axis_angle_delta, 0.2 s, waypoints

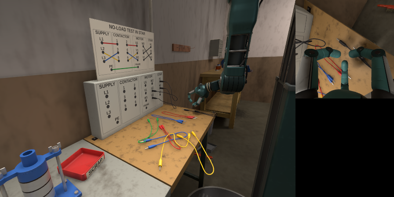R 325 -290 62, 53 -2 -85, -85 3 -53, 24, tips 0 -20 136, 18 10 137, -18 11 136. Base. Camera 45 667 381, 55 -79 -27, -82 -57 -4

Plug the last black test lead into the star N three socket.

position: 1.1 -0.1 -0.9; rotation: -0.68 0.40 0.62 0.1; gripper: 2.4; thumb: 0.0 0.0 0.0; index: 0.0 0.0 0.0; middle: 0.0 0.0 0.0
base: 0.0 0.0 0.0
